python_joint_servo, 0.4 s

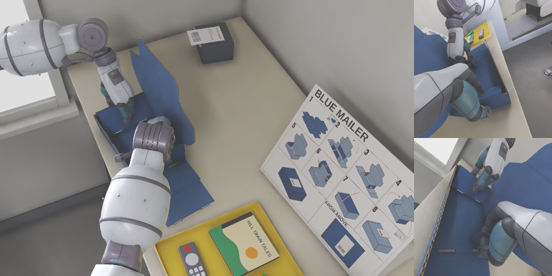R joints 44 19 -43 90 39 -60 -22, 725 34 36, 23 -5 -97, 50 86 7, 0, tips 23 40 132, 29 59 133, 9 56 79. L joints 49 38 -39 83 78 -80 -61, 686 223 54, 0 9 -100, -9 99 8, 24, tips 22 -27 153, 22 -89 155, 8 -54 84. Torso joints 554. Base. Camera 300 -715 1141, 38 50 -77, 80 -61 0
right.servo_j([0.773, 0.325, -0.757, 1.569, 0.675, -1.047, -0.392])
right.gripper.move(0.000)
right.move_thumb(0.023, 0.040, 0.132)
right.move_index(0.029, 0.059, 0.133)
right.move_middle(0.009, 0.056, 0.079)
left.servo_j([0.863, 0.656, -0.688, 1.449, 1.361, -1.389, -1.059])
left.gripper.move(0.024)
left.move_thumb(0.022, -0.027, 0.153)
left.move_index(0.022, -0.089, 0.155)
left.move_middle(0.008, -0.054, 0.084)
torso.move(0.554)
base.move(0.000, 0.000, 0.000)

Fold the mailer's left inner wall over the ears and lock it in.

right.servo_j([0.772, 0.324, -0.759, 1.566, 0.677, -1.043, -0.396])
right.move_thumb(0.027, 0.054, 0.126)
right.move_index(0.031, 0.046, 0.124)
left.servo_j([0.873, 0.649, -0.703, 1.442, 1.341, -1.397, -1.057])
left.gripper.move(0.013)
left.move_thumb(0.022, -0.039, 0.151)
left.move_index(0.023, -0.080, 0.153)
left.move_middle(0.008, -0.054, 0.088)
